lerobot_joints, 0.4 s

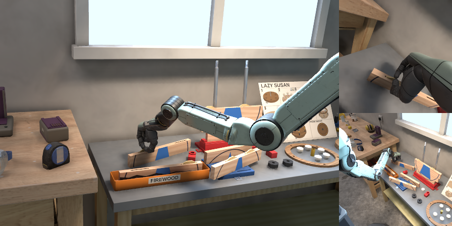R joints -19 31 67 -20 -59 31, 778 192 51, 10 0 -99, 99 -13 10, 0, tips 22 44 129, 25 66 130, 8 55 76, -14 52 67. Torso joints 598. Base. Camera -282 992 638, 72 -62 -31, -64 -77 6
{"j1.pos": -18.9, "j2.pos": 30.6, "j3.pos": 66.6, "j4.pos": -19.9, "j5.pos": -58.9, "j6.pos": 31.3, "grip.pos": 0, "thumb_x.pos": 22.0, "thumb_y.pos": 44.1, "thumb_z.pos": 128.5, "index_x.pos": 25.0, "index_y.pos": 66.2, "index_z.pos": 130.4, "middle_x.pos": 8.0, "middle_y.pos": 54.5, "middle_z.pos": 75.9, "ring_x.pos": -13.5, "ring_y.pos": 52.2, "ring_z.pos": 67.2, "t1.pos": 598.1, "forward.pos": 0.0, "left.pos": 0.0, "turn_left.pos": 0.0}

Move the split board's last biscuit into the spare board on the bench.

{"j1.pos": -19.4, "j2.pos": 28.0, "j3.pos": 77.0, "j4.pos": -20.1, "j5.pos": -67.2, "j6.pos": 30.1, "grip.pos": 8, "thumb_x.pos": 22.0, "thumb_y.pos": 37.5, "thumb_z.pos": 128.5, "index_x.pos": 24.0, "index_y.pos": 75.2, "index_z.pos": 130.4, "middle_x.pos": 8.0, "middle_y.pos": 54.0, "middle_z.pos": 84.8, "ring_x.pos": -13.5, "ring_y.pos": 50.5, "ring_z.pos": 75.0, "t1.pos": 598.1, "forward.pos": 0.1, "left.pos": 0.0, "turn_left.pos": 0.0}
